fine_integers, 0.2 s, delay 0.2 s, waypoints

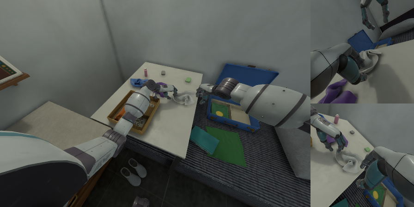R 785 -79 143, 9 4 -100, 91 40 9, 44, tips 21 26 153, 30 90 155, 6 91 154. L 830 134 44, 27 -32 -91, -58 69 -42, 24, tips 21 -36 153, 30 -80 154, 6 -81 155. Base. Head 22 49. Camera 173 29 689, 61 25 -75, 37 -93 0
78493,-7869,14344,16853,25841,1194,4442,2120,2567,15338,2984,9043,15479,579,9053,15440,83039,13417,4384,-10051,27543,-6111,2424,2145,-3551,15315,2968,-7960,15437,593,-8071,15467,0,0,0,3829,8492

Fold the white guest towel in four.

78490,-7850,14401,16784,25827,1157,4460,2133,2539,15340,2981,9050,15477,582,9061,15435,83331,13031,3170,-10213,27552,-6011,2457,2102,-3469,15370,2965,-7984,15442,596,-8066,15470,-12,11,-1,3837,8484
